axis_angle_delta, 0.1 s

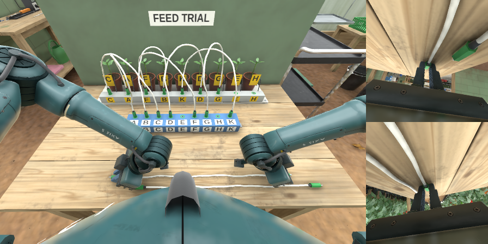R 307 -322 16, 1 -70 -71, 100 1 1, 12. L 301 207 16, 1 70 -71, -100 1 0, 12. Base. Head 0 48. Camera 108 0 481, 67 0 -74, 0 -100 0

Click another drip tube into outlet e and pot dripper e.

right position: 0.1 0.0 0.2; rotation: 1.00 0.00 0.00 1.0; gripper: 0.1
left position: 0.2 -0.1 0.1; rotation: -0.90 -0.45 0.00 1.1; gripper: 0.1
base: 0.0 0.0 0.0
head: 0.1 -0.1
